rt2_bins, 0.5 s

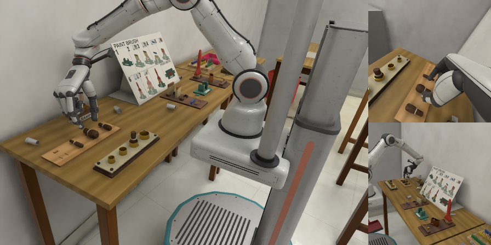R 546 287 75, -32 1 -95, -3 100 2, 25, tips 21 34 176, 21 99 178, 9 61 106, -14 57 94, -30 55 85. Base. Camera -88 844 535, 36 -79 -49, -89 -45 8

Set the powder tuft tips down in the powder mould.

0 134 127 119 126 134 119 210 128 128 128 128 128 128 128 128 128 128 128 128 128 128 128 128 128 128
